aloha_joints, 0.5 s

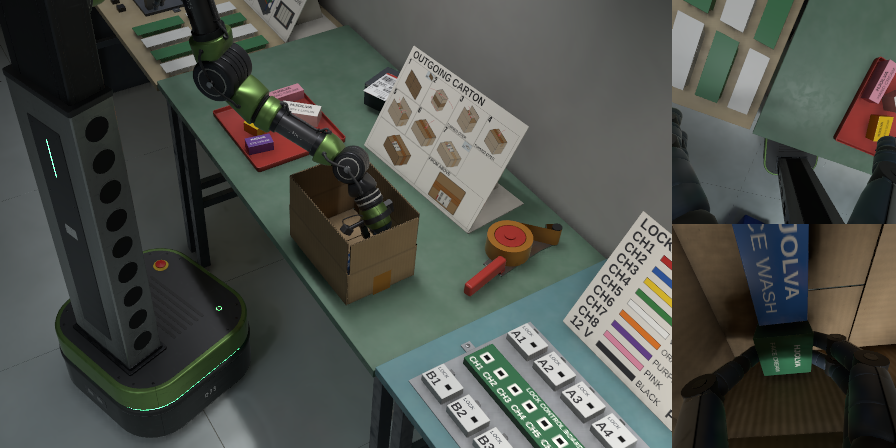R joints 72 7 62 -27 -33 -122, 228 -670 48, 20 -6 -98, 30 95 1, 49, tips 0 -32 145, 12 34 146, -12 34 147. L joints 21 -7 101 49 -99 72, 442 242 198, 21 -13 -97, 1 -99 14, 126, tips 0 103 127, 12 -102 129, -12 -103 129. Torso joints 832. Base. Camera -947 -1543 1513, 55 47 -69, 66 -75 1
[0.373, -0.122, 1.766, 0.863, -1.730, 1.255, 1.00, 0.000, 0.103, 0.127, 0.012, -0.102, 0.129, -0.012, -0.103, 0.129, 1.249, 0.123, 1.077, -0.469, -0.569, -2.125, 0.39, 0.000, -0.032, 0.145, 0.012, 0.034, 0.146, -0.012, 0.034, 0.147, 0.832, 0.000, 0.000, 0.000]

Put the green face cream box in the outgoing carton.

[0.373, -0.122, 1.765, 0.863, -1.729, 1.255, 1.00, 0.000, 0.103, 0.127, 0.012, -0.102, 0.129, -0.012, -0.103, 0.129, 1.250, 0.123, 1.071, -0.475, -0.562, -2.119, 0.27, 0.000, -0.013, 0.139, 0.012, 0.019, 0.143, -0.012, 0.018, 0.143, 0.832, 0.000, 0.000, 0.000]
